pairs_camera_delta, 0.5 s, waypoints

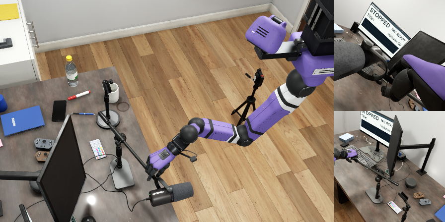R -55 275 1556, -35 74 57, -72 17 -67, 16, tips 15 22 122, 15 73 123, 7 35 82, -9 31 76, -18 32 67. Base. Camera 2415, 7 -64 -77

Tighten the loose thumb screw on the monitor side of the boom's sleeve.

position x=-26 y=-54 z=-12 rotation rx=-7.6 ry=+13.5 rz=+13.5 grip=+1 thumb thumb_x=+0 thumb_y=+0 thumb_z=+0 index index_x=+0 index_y=+0 index_z=+0 middle middle_x=+0 middle_y=+2 middle_z=+5 ring ring_x=+0 ring_y=+0 ring_z=+1 little little_x=+0 little_y=+0 little_z=+3 | base forward=+0 left=+0 turn_left=+0.0
